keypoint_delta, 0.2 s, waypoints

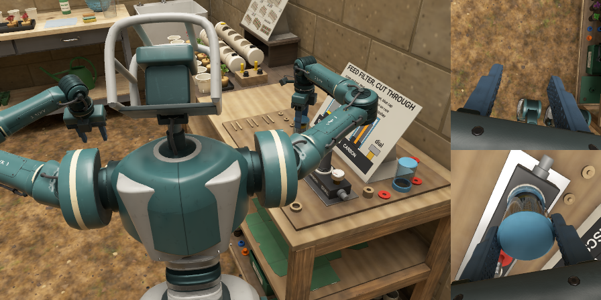R 246 674 1187, 0 100 0, 49 0 87, 56. L -435 599 998, -5 94 34, 99 0 13, 51. Base. Camera 834, -2 55 83, 100 4 0

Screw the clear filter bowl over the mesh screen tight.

R500500499479500532523500468 L500500499 B500500500
